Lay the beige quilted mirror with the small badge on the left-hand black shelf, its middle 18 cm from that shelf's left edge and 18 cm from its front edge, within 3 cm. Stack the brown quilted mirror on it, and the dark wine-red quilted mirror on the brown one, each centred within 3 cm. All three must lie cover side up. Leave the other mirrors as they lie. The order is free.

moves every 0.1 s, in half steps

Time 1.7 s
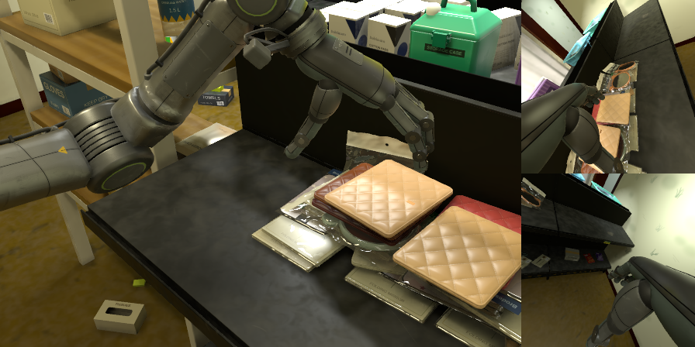C533 R478573150500600500600500496114t518487647i525624648m505625649r485625645l467623622e408576106 L524592396499600506404498526114t518526639i525361640m505362641r485361637l467365614e436590411

L539572575513546498500t500499501i500506503m500502500
L539572575511546497500t500508495i500502501m500502501
L539572575513546495500t500504497m500503502
L538572574513546495500t500499500i500499500
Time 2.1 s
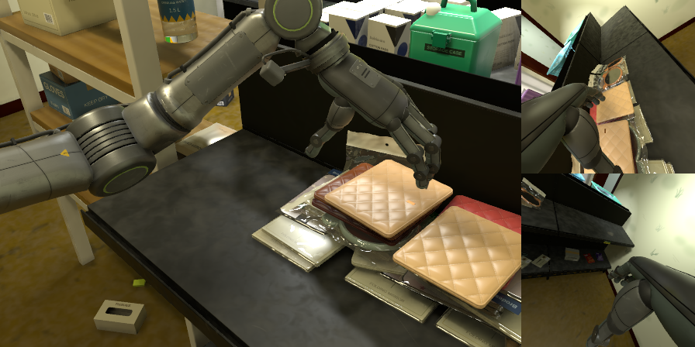C533 R478573150500600500600500496114t518487647i525624648m505625649r485625645l467623622e408576106 L531604409502599512414496551114t518530637i525364641m505363641r485363637l466366614e437591410

L538572574513546495500t500492504i500503501m500501500
L535570571513544495500t500480507i500512504m500506501
L532566565511540494500t500499501i500499500m500500501
L526558554511534494500m500498500
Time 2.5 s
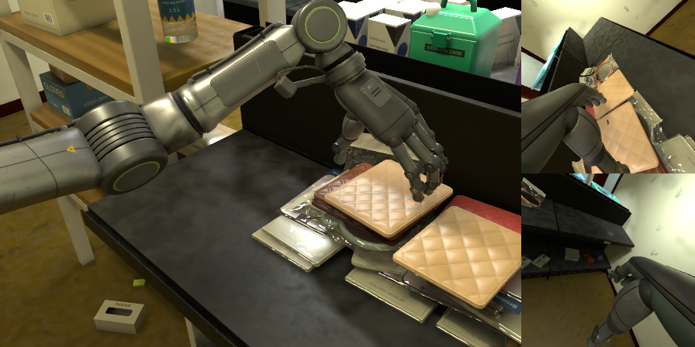C533 R478573150500600500600500496114t518487647i525624648m505625649r485625645l467623622e408576106 L538616421508598516429494570114t518519642i525368643m505365642r485363637l466366614e442587406

L520548540508526494500t500509497
L511532527507518496500i500498499
hold
L499504504
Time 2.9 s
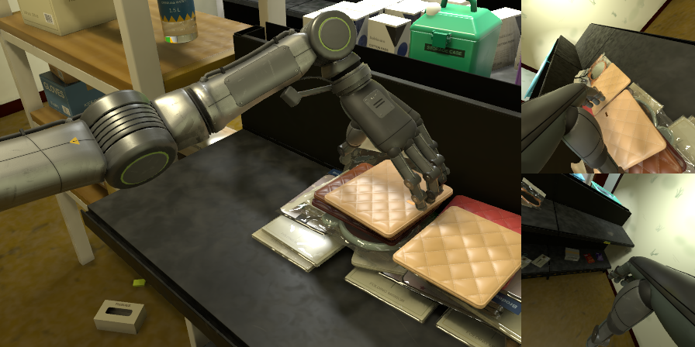C533 R478573150500600500600500496114t518487647i525624648m505625649r485625645l467623622e408576106 L540622425512598518436494576114t518525640i525364641m505363642r485363637l466366614e447582402

L497500500
L496498499500500500500
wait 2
L496506496
L496516496
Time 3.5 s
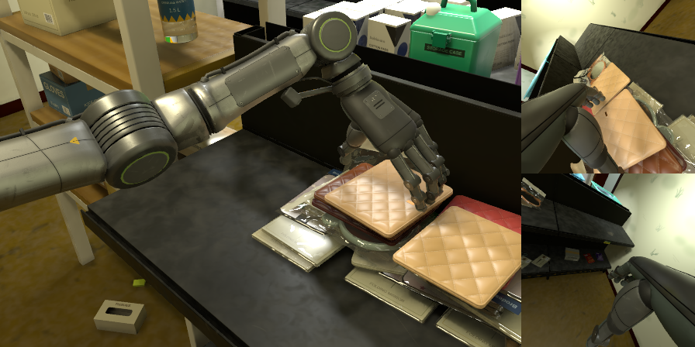C533 R478573150500600500600500496114t518487647i525624648m505625649r485625645l467623622e408576106 L540622425512598518436493577114t518525640i525364641m505363642r485363637l466366614e447582402

L497528494
L496534496
L494532497
L493528499
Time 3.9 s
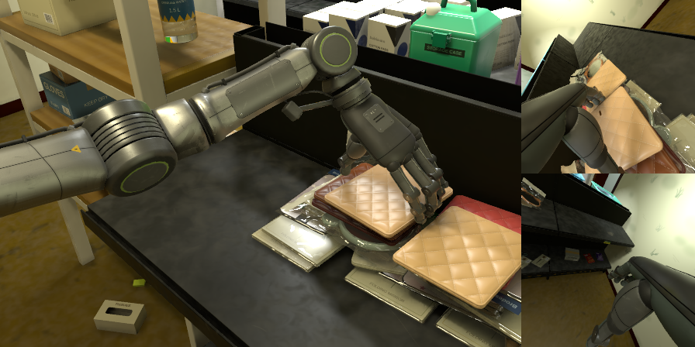C533 R478573150500600500600500496114t518487647i525624648m505625649r485625645l467623622e408576106 L540628425512598518436493577114t518525640i525363641m505363642r485363637l466366614e447585402

L493522502
L493518502
L493514502
L494508500
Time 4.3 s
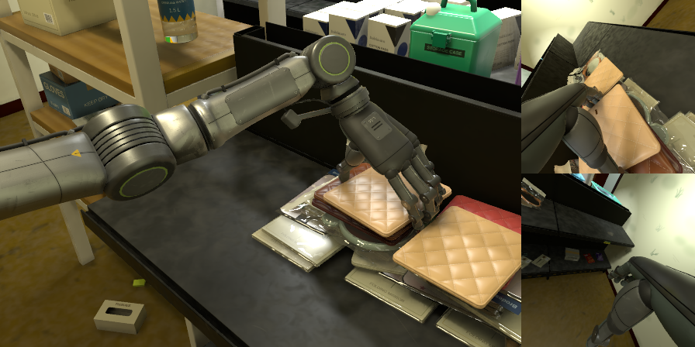C533 R478573150500600500600500496114t518487647i525624648m505625649r485625645l467623622e408576106 L540631425512598518436494577114t518525640i525363641m505363642r485363637l466366614e446587402

Li500501500
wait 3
L497500497t501498501m500502501r500501501l500502501
Lt500495503i500499500m500505504r500505503l500505504
Lt500491505m500508505r500508505l500508505
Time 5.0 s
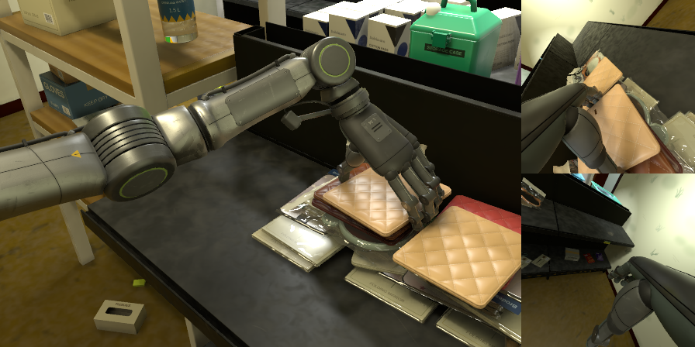C533 R478573150500600500600500496114t518487647i525624648m505625649r485625645l467623622e408576106 L540631425512598518436493577114t518525640i525363640m505364642r485363638l467367615e446587402

Lt501500500m500511506r500510506l500509507
Lt501497500i500503501m500501499r500501500l500502501
Lt500489503i500507502m500501498r500503501
L497498500t499479506i500510504m500501498
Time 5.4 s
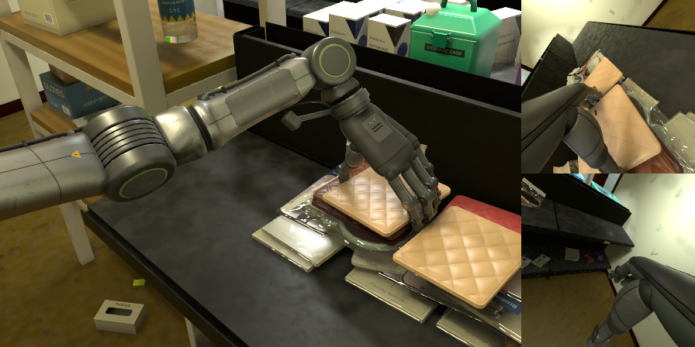C533 R478573150500600500600500496114t518487647i525624648m505625649r485625645l467623622e408576106 L540631425512598518436493577114t518525640i525365641m505367645r485367640l466374620e446587402

L497490497t499480506m500504500r501502501
L498482496t499481505i500509504m500506502r501504501l500501501
L497474497m500507502r501505502
L496464499
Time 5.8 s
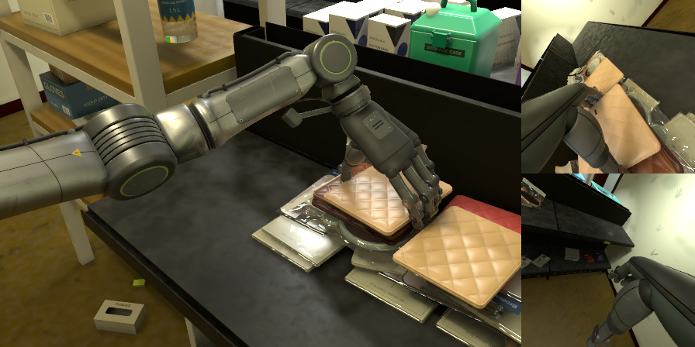C533 R479573150500600500600500496114t518487647i525624648m505625649r485625645l467623622e408576106 L540630425511598518436493577114t518521642i525365641m505366644r485366640l466373620e446586402

L494462500t498483504r501505501
L496466499
L496476499
hold
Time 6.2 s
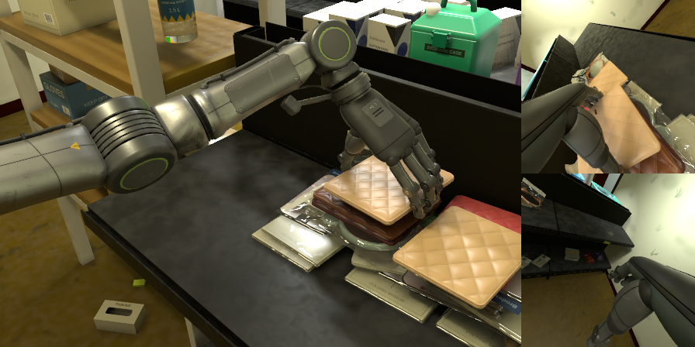C533 R478572150500600500600500496114t518487647i525624648m505625649r485625645l467623622e408576106 L540625425512598518436493577114t518521642i525365641m505366644r485366640l466374620e447584402

Li500511504m501508501r500504501
hold
hold
hold
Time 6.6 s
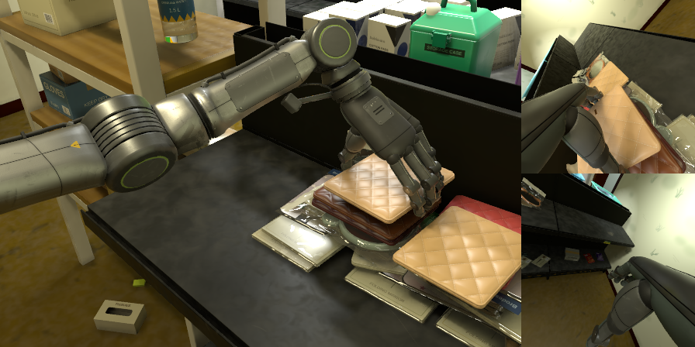C533 R478573150500600500600500496114t518487647i525624648m505625649r485625645l467623622e408576106 L540624425512598518436493577114t518521642i525365641m505367644r485366640l466374620e447584402

L494496497
L493494496
L491494495t497483504r501503501
L493494496
hold
